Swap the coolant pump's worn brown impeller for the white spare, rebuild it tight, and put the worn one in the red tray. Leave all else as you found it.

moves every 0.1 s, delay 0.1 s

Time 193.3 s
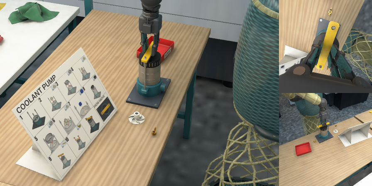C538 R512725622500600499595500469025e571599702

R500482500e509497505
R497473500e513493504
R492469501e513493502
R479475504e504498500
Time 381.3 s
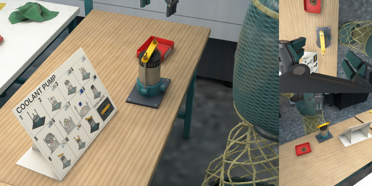C538 R519685628500600500578500438112e599589710

hold
hold
hold
hold
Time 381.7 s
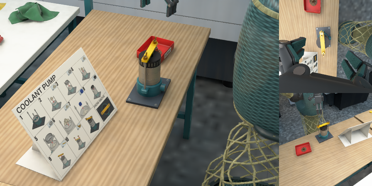C538 R519685628500600500578500438112e599589710

done
